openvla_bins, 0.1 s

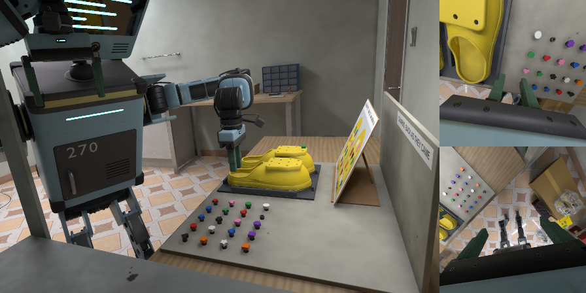R -312 -107 602, 10 96 27, -78 25 -58, 110. L 50 60 899, 11 96 27, -38 29 -88, 32. Base. Camera 440, -10 -96 -28

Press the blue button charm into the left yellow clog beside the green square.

128 128 128 128 128 128 255 114 139 120 128 128 128 74 128 128 128
